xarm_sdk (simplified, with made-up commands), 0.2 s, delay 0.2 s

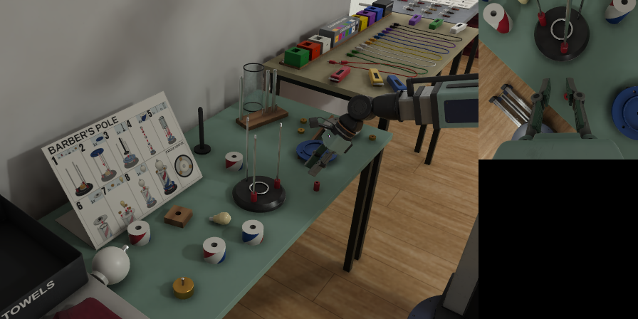R 193 -571 104, 38 -40 -83, -73 -69 0, 28. Base. Camera 1225 -81 893, -67 -49 -56, -59 80 0
arm.set_servo_cartesian([192.8, -570.6, 103.8, -179.9, -33.6, -46.8])
arm.set_gripper_position(248)
base.move(0.0, 0.0, 0.0)

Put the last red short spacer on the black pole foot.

arm.set_servo_cartesian([131.6, -548.2, 89.5, -179.8, -33.9, -30.7])
base.move(-0.2, 0.0, 0.0)
